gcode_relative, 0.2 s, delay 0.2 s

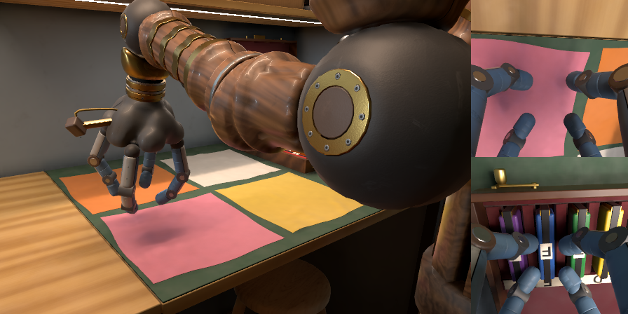R 651 -357 47, 1 6 -100, 59 81 5, 41, tips 0 -31 177, 28 0 175, 0 29 176, -29 0 176. L 408 323 72, 24 4 -97, 48 86 15, 60, tips 0 40 179, 40 0 179, 0 -40 179, -40 0 179. Base. Camera -223 471 324, 85 -46 -28, -47 -88 3

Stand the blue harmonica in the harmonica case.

T1 G91 G1 X0.0 Y0.0 Z3.7 A0.0 B0.0 C0.0 S42.3
T2 G91 G1 X0.0 Y0.0 Z0.0 A0.0 B0.0 C0.0 S60.4
